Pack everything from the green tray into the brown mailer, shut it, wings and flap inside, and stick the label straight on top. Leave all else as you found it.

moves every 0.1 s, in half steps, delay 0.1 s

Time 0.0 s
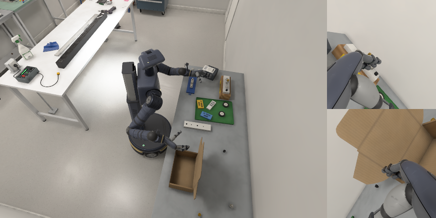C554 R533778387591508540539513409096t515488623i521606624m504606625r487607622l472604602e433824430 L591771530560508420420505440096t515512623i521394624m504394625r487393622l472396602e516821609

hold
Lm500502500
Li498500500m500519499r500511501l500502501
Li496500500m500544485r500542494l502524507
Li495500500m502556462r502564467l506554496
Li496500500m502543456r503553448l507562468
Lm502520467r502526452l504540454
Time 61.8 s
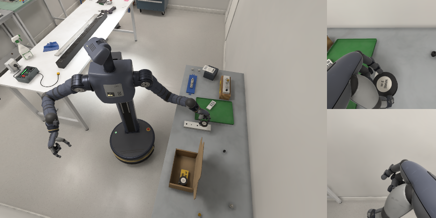C554 R338770364556577469452500412047t515504624i515589626m506543575r490540566l479539560e280759465 L573789423510590458405497470033t515487625i515422625m506455563r490458556l478458551e508790492

L429494423496516500500e496508467
L432494422496516500500
L434494419498518499500
L440494413500518500500
L445496409500520500500
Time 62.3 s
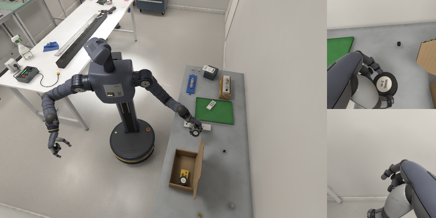C554 R338770364556577469452500412047t515504624i515589626m506543575r490540566l479539560e280759465 L555787401504590456401498485033t515487625i515422625m506455563r490458556l478458551e508792480

L451498406503520499500e512490440
L457500404505520499500e516486435
L463500401505520499500e512484428
L467502399508522498500
L473502398510522499500
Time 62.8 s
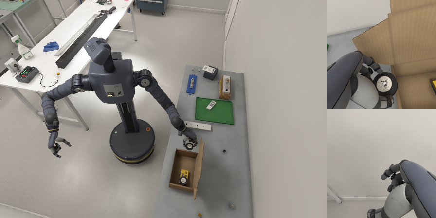C554 R338770364556577469452500412047t515504624i515589626m506543575r490540566l479539560e280759465 L543787374498592461400499504033t515487625i515422625m506455563r490458556l478458551e511788461

L474504399510522499500
L477514402508520498500
L481526412507516497500
L486540426505512499500
L488554442503508499500
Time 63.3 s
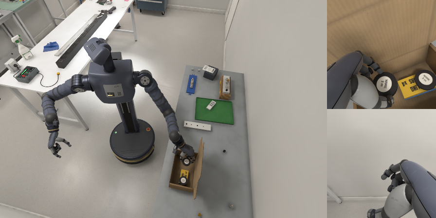C554 R338770363556577469452500412047t515504624i515589626m506543575r490540566l479539560e280759465 L537793349494595470402500521033t515487625i515422625m506455563r490458556l478458551e508782442

L492562458500504500500
L496562472
L499552483e493504500
L498540492t500482497r500499500
L500526496
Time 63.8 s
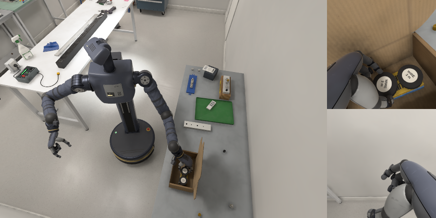C554 R338770363556577469452500412047t515504624i515589626m506543575r490540566l479539560e280759465 L535807342493595470403500522033t515487625i515422625m506455563r490458556l478458551e505783440

L499516497
L500506500
hold
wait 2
Lt501486499i501514498
L501500503t500495500i500505500
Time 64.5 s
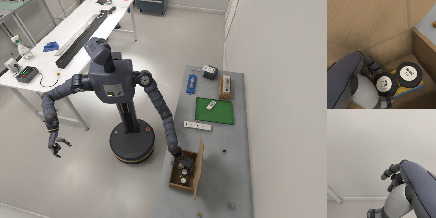C554 R338770364556577469452500412047t515504624i515589626m506543575r490540566l479539560e281759465 L535809341493595470403500522033t514487624i515422625m506455563r490457556l478458551e504783440

Lt500501500i500499500
L501500503t500502500i500498500
L501500503t500503500i500497500
L499496502t500504500i500496500
L497488501t500511500i500488500m500501505r500500503l501502502
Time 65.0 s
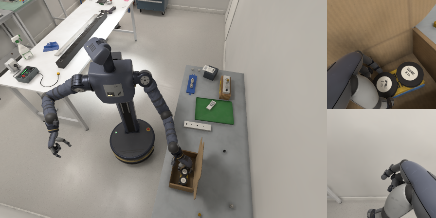C554 R338770363556577469452500412047t515504624i515589626m506543575r490540566l479539560e281759465 L535809342493595470403500522039t514491624i515419626m506455563r490457556l478458551e504784440

L495478504i500488500m500502507r500501504l500501503
L497458512t501507500m500502508r500502507l501502506
L498440522t501502500m500500506r500501504l500501504
L503428541497500501500m500499504r500499504
L509430559496502502500m500499503r500500502l500500502
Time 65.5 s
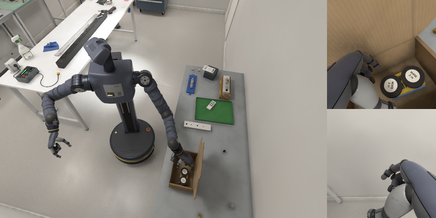C554 R338770363556577469452500412047t515504624i515589626m506543575r490540566l479539560e281759465 L535796347493595469403500522053t515500625i515407626m506457572r490459563l478461556e507783442

L518446578492504502500r500500502
L525466594488504504500
L528482601485504505500r500501501l501500501e524520605
L531492605485504505500r500501501l501500501
L533496606486504503500
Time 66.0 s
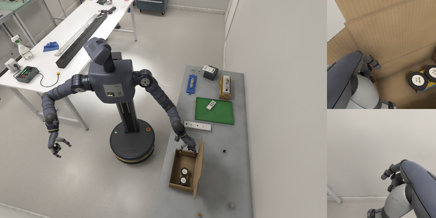C554 R338770364556577469452500412047t515504624i515589626m506543575r490540566l479539560e280759465 L541787372489590458403500526053t515500625i515407626m506457574r490459565l479461559e513787466

L534498604486504503500r500500501l500500501
L536498603486504503500
L539500602489504503500
L543502600492504502500
L547502598493502503500
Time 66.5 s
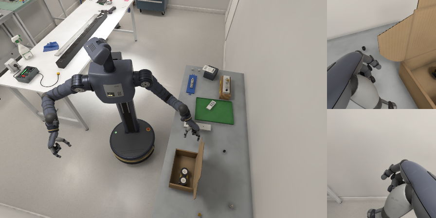C554 R338770364556577469452500412047t515504624i515589626m506543575r490540566l479539560e280759465 L551787400484584449404500530053t515500625i515407626m506457574r490459566l478461559e507790494

L550502595496502502500
L551502593497504501500
L554502593
L554504593500502500500
L554504593500504500500
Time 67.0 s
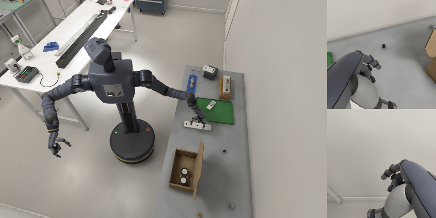C554 R338770364556577469452500412047t515504624i515589626m506543575r490540566l479539560e280759465 L566787426482583447405500532053t515500625i515407626m506457574r490459566l478461559e503787511

L557504592500504500500
L557504592
L555502591500502500500
L555502591500504500500
L555504591
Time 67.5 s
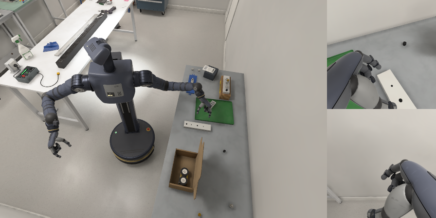C554 R338770364556577469452500412047t515504624i515589626m506543575r490540566l479539560e280759465 L581788451480583447406500535053t515500625i515407626m506457574r490459566l478461559e503781520

L557504592502502501500
L557502592502502501500
L556502589501502498500
L555504591501504498500
L555504591
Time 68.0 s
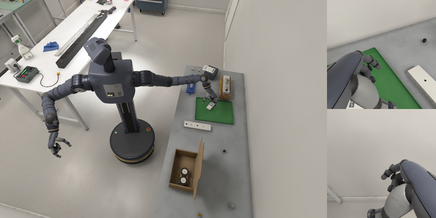C554 R338770364556577469452500412047t515504624i515589626m506543575r490540566l479539560e280759465 L597789476479583448408500538053t515500625i515407626m506457574r490459566l478461559e510773524

L554504588500502500500
L552514585500502500500
L547524574500502500500
L531542549503502499500
L517554522
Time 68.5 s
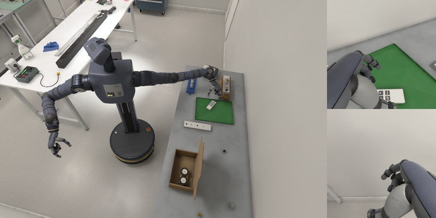C554 R338770364556577469452500412047t515504624i515589626m506543575r490540566l479539560e280759465 L609794497477583448409500541053t515500625i515407626m506457574r490459566l478461559e522762522

L505548503
L499534495
L496518495
L498506499500500500500
L500500500
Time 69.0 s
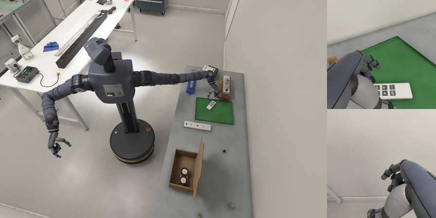C554 R338770364556577469452500412047t515504624i515589626m506543575r490540566l479539560e280759465 L610802497477583449409500541053t515500625i515407626m506457574r490459566l478461559e522764520

hold
Lt500497500i500503500
L499506497t500496500i500504500
L497514493t500496500
L494526490t500496500i500504500
L494536490t500496500i500504500
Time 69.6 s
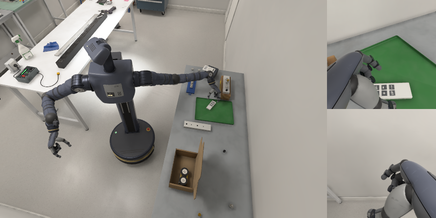C554 R338770364556577469452500412047t515504624i515589626m506543575r490540566l479539560e280759465 L609804496477583449409500541048t515497625i515411626m506457574r490459566l478461559e521765519

L494538490t500496500i500504500
L494536490t500496500i500504500
L496530491t500496500i500504500
L499524495i500504500
L499518497t500497500i500504500
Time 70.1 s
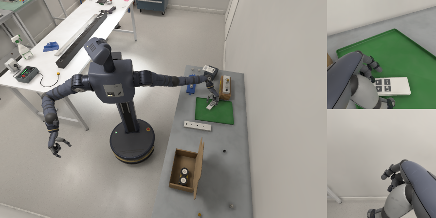C554 R338770364556577469452500412047t515504624i515589626m506543575r490540566l479539560e280759465 L608813493477583449409500541039t515491625i515417626m506457574r490459566l478461559e521768516

L499512497t500497500i500504500
Lt500497500i500505500
Lt500497500i500505500
Lt500496500i500505500
Lt500496500i500506500
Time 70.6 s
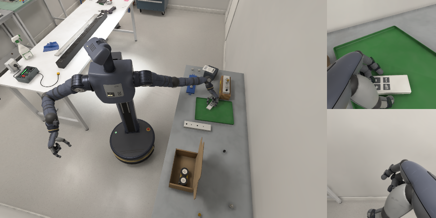C554 R338770364556577469452500412047t515504624i515589626m506543575r490540566l479539560e280759465 L608816492477583449409500541032t515487625i515424626m506457574r490459566l478461559e521769516

Lt500496500i500506500
Lt500496500i500506500
Lt500495500i500506500
Lt500496499i500505499
Lt500490498i501511497m500500498r500500498l501500498
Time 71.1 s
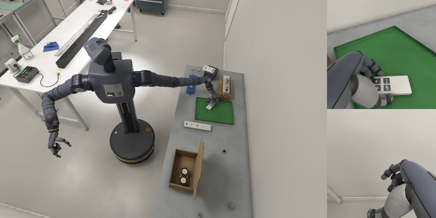C554 R338770364556577469452500412047t515504624i515589626m506543575r490540566l479539560e280759465 L608816492477583449409500541025t515483625i515429626m506457574r490459566l478461559e521769516

Lt501483497i502517495m500500497r500500497
Lt501482496i502517495m500500497l501500497
Lt501481496i502517495m500500497r500500497
Lm500500497r500500497l501500498
Lm500500497l500500498
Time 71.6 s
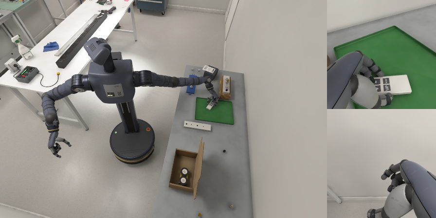C554 R338770364556577469452500412047t515504624i515589626m506543575r490540566l479539560e280759465 L608816493477583449409500541023t515482624i515431625m507456570r490460562l479461556e521769516

L500498500m500500497r500500497l500500498
L500490500
L498476499m500500497r500499497l500499498
L494456494
L489438484m500500497r500499498l500499498
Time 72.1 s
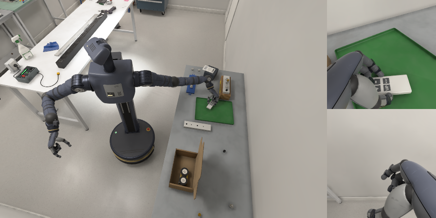C554 R338770364556577469452500412047t515504624i515589626m506543575r490540566l479539560e280759465 L608810492477583449409500541023t515482624i515431625m507456565r490459558l478460553e519769518

L479430469
L470432452m500499498r500499498l500499498
L460446434499498502500
L453460423
L448474415498498499500
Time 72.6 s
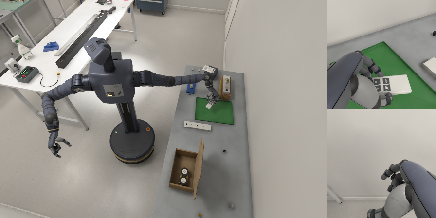C554 R338770364556577469452500412047t515504624i515589626m506543575r490540566l479539560e280759465 L599795478478583449408499539024t515482624i515431625m507455563r490458556l478458551e511774521

L446484414498496499500e465528500
L444490413
L446492412499498502500
L446492412499498502500
L446492412500496500500
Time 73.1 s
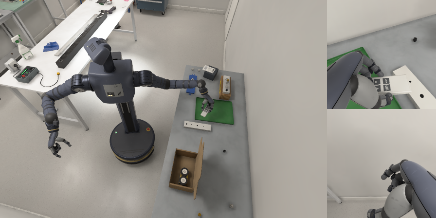C554 R338770364556577469452500412047t515504624i515589626m506543575r490540566l479539560e280759465 L584792453479583448407500537024t515482624i515431625m507455563r490458556l478458551e504781520

L446490412
L444492413499498502500
L444492413499496502500
L446492412
L446490412498498499500
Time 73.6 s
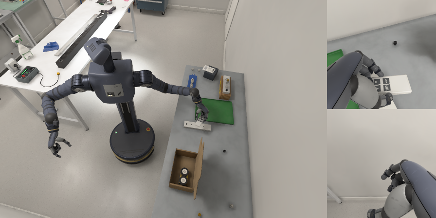C554 R338770364556577469452500412047t515504624i515589626m506543575r490540566l479539560e280759465 L568789429481583448406500533024t515482624i515431625m507455563r490458556l478458551e502786512

L447490413500496500500
L448492411500496500500
L449492409
L452494409500498500500
L455496408500496500500
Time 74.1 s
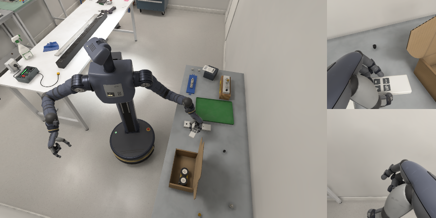C554 R338770364556577469452500412047t515504624i515589626m506543575r490540566l479539560e280759465 L554787404483583447405500530024t515482624i515431625m507455563r490458556l478458551e505790498

L458498407500496500500t499482497r499499500
L460498404500496500500
L465500402500496500500
L468500402500496500500
L471502401499496502500
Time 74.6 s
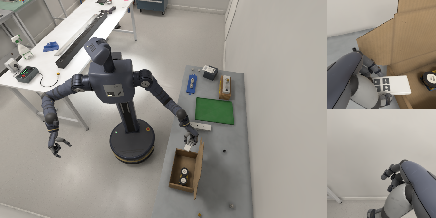C554 R338770364556577469452500412047t515504624i515589626m506543575r490540566l479539560e280759465 L544787378485583447404500526024t513482624i515431625m507455563r490457556l478458551e508792476

L472504402499496502500t502481497i503517496
L474506403500496500500
L477510405
L479520413498498499500
L483532423
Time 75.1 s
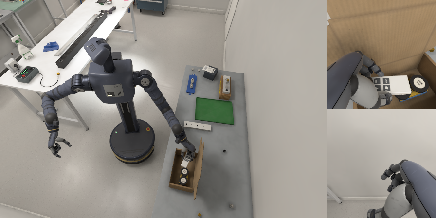C554 R338770363556577469452500412047t515504624i515589626m506543575r490540566l479539560e280759465 L537790351487583446403500524023t514481625i515431626m507455563r490457556l478458551e504790453

L487542432e482492456
L491548441e485492466
L494550455500498500500e485496475
L497546466
L496536479
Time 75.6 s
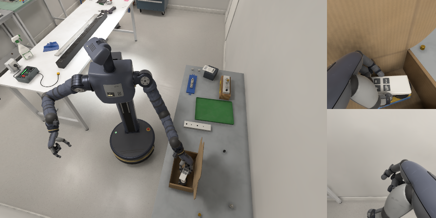C554 R338770363556577469452500412047t515504624i515589626m506543575r490540566l479539560e281759465 L535802336487583446403500523023t514481625i515431626m507455563r490457556l478458551e499788443

L496526491
L499518497
L500512500
Lt502482496
hold
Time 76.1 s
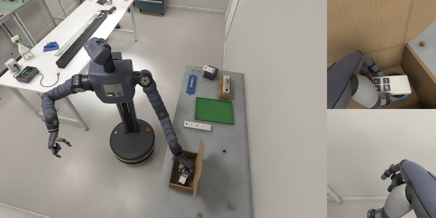C554 R338770364556577469452500412047t515504624i515589626m506543575r490540566l479539560e280759465 L534806335487583446403500523023t514481625i515431626m507455563r490457556l478458551e498788443

L500502500
hold
Lt501488498i501513497
L502502501t500496499i500504499
Lt500501500i500499500
L501500503t500502500i501497500
L501500503t500503500i501496500
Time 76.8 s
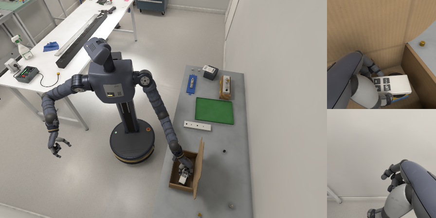C554 R338770364556577469452500412047t515504624i515589626m506543575r490540566l479539560e280759465 L534807335487583446403500523026t515483624i515429626m507455563r490457556l478458551e498788443

L501500503t500504500i500495500m500500501
L499494502t500509500i500488500m500501505r500502504l500501501
L496486502t500506500m500502507r500501504l501502505
L493476508t500503500i500493500m500501507r500502507l500502504
L495460520m500500506
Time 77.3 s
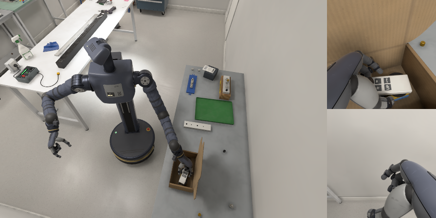C554 R338770363556577469452500412047t515504624i515589626m506543575r490540566l479539560e280759465 L534805336487583446403500523039t515491624i515417626m507457568r490459560l478460554e498789444

L499444537m500499504r500501505l501500505
L501428549m500499503r500500502l501500504
L499420556r500500502l501500504e524498522
L492410549e525490508
L484404539
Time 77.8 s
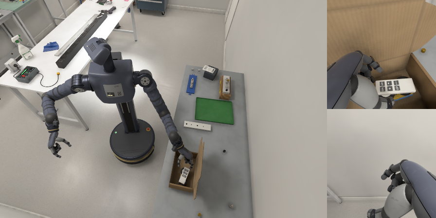C554 R338770364556577469452500412047t515504624i515589626m506543575r490540566l479539560e280759465 L533787347488583446403500522039t515490624i515416626m507456574r490460565l479461559e503788448

L476400528
L473396521
L471394518
L472396516
L472402516e516452446
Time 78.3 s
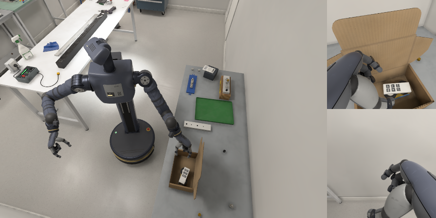C554 R338770363556577469452500412047t515504624i515589626m506543575r490540566l479539560e280759465 L526759354488583446403500522039t515490624i515416626m507456574r490460566l479461560e506780437

L475412515e515452451
L482432510e509460461
L490456506e507472476
L495480501
hold
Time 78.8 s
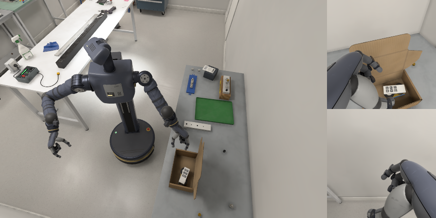C554 R338770363556577469452500412047t515504624i515589626m506543575r490540566l479539560e281759465 L521741357488583446403500522039t515490624i515416626m507456574r490460566l479461560e509771428

L500500500
hold
R500498500 L500498500
R500490500e500490500 L500490500e500492500
R500474500e500476500 L500476500e500476500
R500460500e500462500 L500460500e500462500
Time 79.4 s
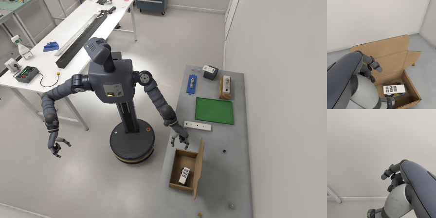C554 R338768363556577469452500412047t515504624i515589626m506543575r490540566l479539560e280757465 L521739357487583446403500523039t515490624i515416626m507456574r490460566l479461560e509768428

R499450502e499454497 L501450503e502452497
R499448502e498454496 L501448503e500452496
R500454500e499456497 L500454500e499456497
R501460498e500458500 L501460498e500460500
R500462500e500460500 L500462500e501460503
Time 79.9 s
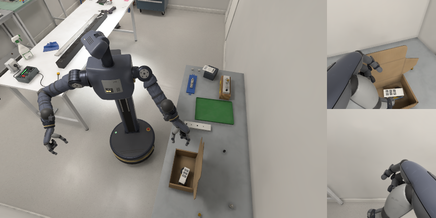C554 R338755363556577469452500412047t515504624i515589626m506543575r490540566l479539560e280744464 L521726357487583446403500523039t515490624i515416626m507456574r490460566l479461560e509756427

R502460501e500460500 L500460500e501462503
R502466501e502462504 L500466500e499466506
R500482500e504474505 L500482500e498480508
hold
L500500500
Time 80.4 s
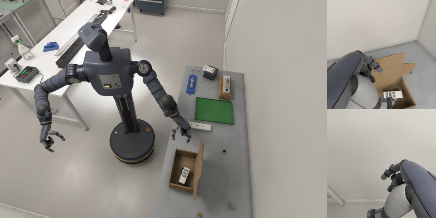C554 R338748364556577469452500412047t515504624i515589626m506543575r490540566l479539560e281737465 L521718358487583446403500523039t515490624i515416626m507456574r490460566l479461560e508749428

hold
hold
hold
B504500498
B513500491
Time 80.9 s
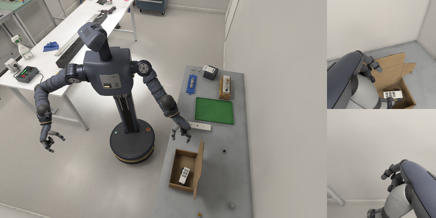C554 R338748363556577469452500412047t515504624i515589626m506543575r490540566l479539560e281737465 L521718357487583446403500523039t515490624i515416626m507456574r490460566l479461560e508749428

B526500482
B538499473
R497506489 L498506485 B548498466
L496504488 B555498462
B560498461
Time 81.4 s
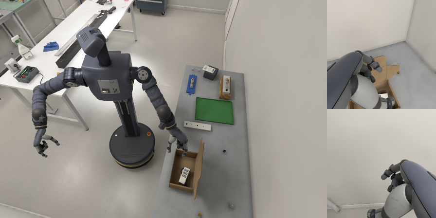C554 R328748351553577464444500417047t515504624i515589626m506543575r490540566l479539560e280737456 L510718329482583447405500531039t515490624i515416626m507456574r490460566l479461560e503749396

B563498459
B562497458
B558498461
B552498467
B544499473
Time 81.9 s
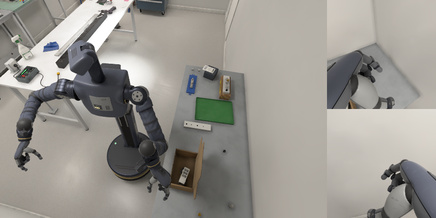C554 R309748331547577457432500426047t515504624i515589626m506543575r490540566l479539560e278737443 L486719282475583451411500545039t515490624i515416626m507456574r490460566l479461560e489749350

B533499479
B520499487
R505496508 L506496510
B501500506
B500500515
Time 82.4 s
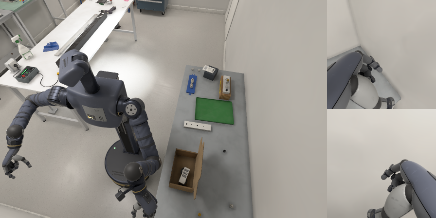C554 R301748325545577454428500430047t515504624i515589626m506543575r490540566l479539560e277737439 L475719265472583452413500550039t515490624i515416626m507456574r490460566l479461560e484749338

R502498501 B500500524
Le511498502 B501500532
R501502494 L503502495 B502500540
B502500548
B502500555
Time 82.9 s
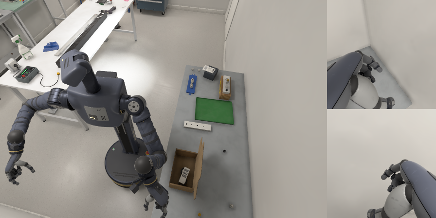C554 R314748313550577459437500423047t515504624i515589626m506543575r490540566l479539560e276737421 L493718274478583449408500540039t515490624i515416626m507456574r490460566l479461560e496748348

R502496501 B502500561
R503498499 L501500503 B502500566
Le507498504 B503500571
L502500501 B503500575
B503500578
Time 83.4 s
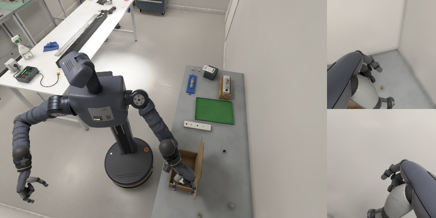C554 R344748293558577473458500409047t515504624i515589626m506543575r490540566l479539560e281737386 L528718300491583445401500516039t515490624i515416626m507456574r490460566l479461560e514748374

B503500580
B503500581
B503500581
L500500500 B504500580
B504500579
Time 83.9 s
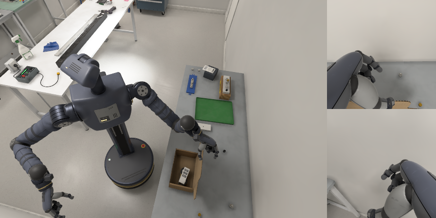C554 R387748279564577492487500401047t515504624i515589626m506543575r490540566l479539560e298737349 L560718341508583445401500485039t515490624i515416626m507456574r490460566l479461560e524748407

B503500576
B502500572
B502500566
L497498501 B503500560
B503500554
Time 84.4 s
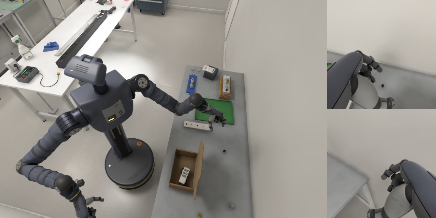C554 R427748278564577509515500401047t515504624i515589626m506543575r490540566l479539560e322737322 L577718385523583449409500459039t515490624i515416626m507456574r490460566l479461560e524748437

B502500547
R498500499 L499500497 B501500539
B501500531
B501500523
R498500499 L499498497 B501500513
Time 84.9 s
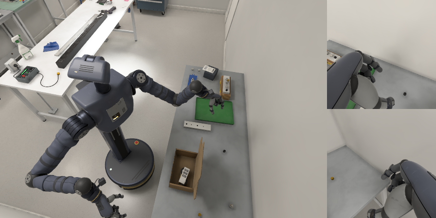C554 R449748283561577519530500405047t515504624i515589626m506543575r490540566l479539560e337737311 L581718411530583453416500445039t515490624i515416626m507456574r490460566l479461560e521748453

R498502496 L500500496e495506481 B500500505
hold
hold
R499498502
hold
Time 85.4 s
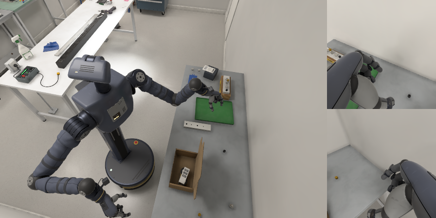C554 R451748283561577520531500405047t515504624i515589626m506543575r490540566l479539560e338737310 L581718413531583454417500444039t515490624i515416626m507456574r490460566l479461560e520749452

hold
R500500500
hold
hold
hold
